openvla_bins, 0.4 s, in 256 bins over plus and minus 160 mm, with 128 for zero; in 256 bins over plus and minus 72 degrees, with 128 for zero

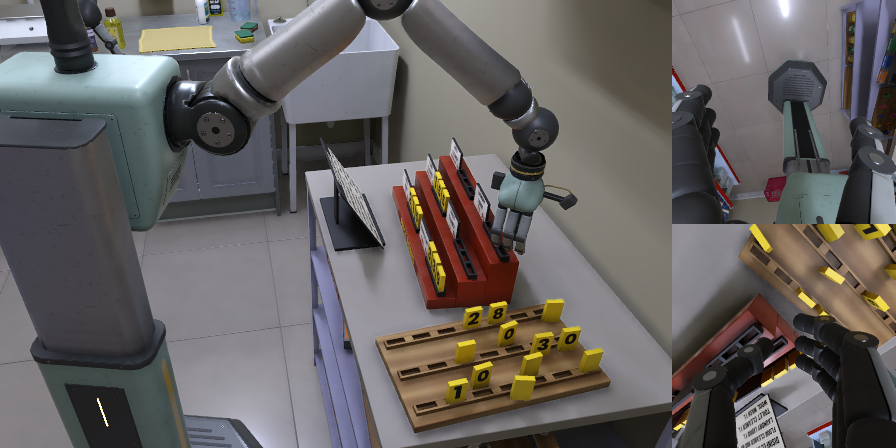R 345 28 1139, 1 82 57, -52 49 -70, 20, tips 0 -19 145, 23 18 147, 0 18 146, -23 18 147. L -553 -364 1318, 0 82 57, 100 5 -8, 126, tips 0 76 145, 23 -74 147, 0 -74 147, -23 -74 147. Base. Camera 890, 0 -82 -57

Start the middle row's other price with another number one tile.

102 185 82 128 105 112 39 128 128 128 128 128 128 128 128 128 128 128 128 128 128 128 128 128 128 255 128 128 128 128 128 128 128 128 128 128 128 128 128 128 128
